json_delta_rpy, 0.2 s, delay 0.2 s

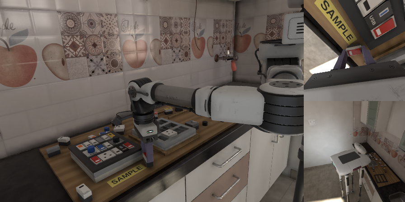R 580 326 871, -1 -1 -100, 79 -61 0, 44. Base. Camera 223 790 1219, 55 -79 -27, -83 -55 -7

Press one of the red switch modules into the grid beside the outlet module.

{"arm": {"position": {"x": 2.4, "y": -16.9, "z": 35.1}, "rotation": {"roll": 0.0, "pitch": 0.0, "yaw": 3.0}, "grip": 0.27}}
